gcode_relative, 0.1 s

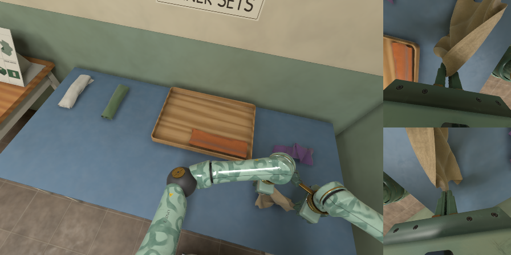R 434 -186 145, 8 -4 -100, 91 -40 9, 2. L 487 -29 145, 9 -1 -100, -100 0 -9, 9. Base. Camera 211 201 874, 53 8 -85, 23 -97 5

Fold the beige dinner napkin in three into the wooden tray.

T1 G91 G1 X5.6 Y5.3 Z11.1 A-0.3 B-1.2 C2.3 S3.8
T2 G91 G1 X2.2 Y9.2 Z11.1 A0.1 B-1.6 C0.0 S5.8
